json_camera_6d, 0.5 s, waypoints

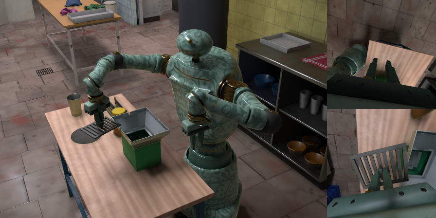R -293 65 1612, 4 87 50, 69 -38 61, 10. L 133 144 1398, 4 87 50, -88 26 -39, 24. Base. Camera 1111, -4 -87 -49
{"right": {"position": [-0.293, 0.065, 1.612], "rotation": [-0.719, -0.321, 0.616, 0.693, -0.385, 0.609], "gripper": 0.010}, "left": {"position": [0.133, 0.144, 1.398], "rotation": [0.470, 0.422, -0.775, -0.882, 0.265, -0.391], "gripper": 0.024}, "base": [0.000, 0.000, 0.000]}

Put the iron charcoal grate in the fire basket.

{"right": {"position": [-0.225, 0.011, 1.581], "rotation": [-0.957, -0.112, 0.269, 0.289, -0.481, 0.828], "gripper": 0.000}, "left": {"position": [0.134, 0.145, 1.399], "rotation": [0.470, 0.422, -0.775, -0.882, 0.264, -0.391], "gripper": 0.024}, "base": [0.000, 0.000, -0.001]}
